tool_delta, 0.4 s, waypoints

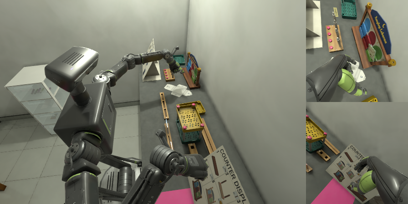R 94 601 234, 0 100 0, 96 0 27, 39, tips 15 20 124, 23 74 125, 7 74 125, -10 40 66, -21 39 59. L 185 734 1104, 65 63 -43, 5 -59 -80, 59, tips 15 3 124, 15 -97 125, 6 -43 74, -10 -40 66, -22 -39 60. Base. Camera 925, -6 69 72, 100 8 0

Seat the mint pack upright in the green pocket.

R500500500500500500501t500500500r500500499l500500499 L500500500500500500499t500500500m500500500r500500500l501500499 B554576501
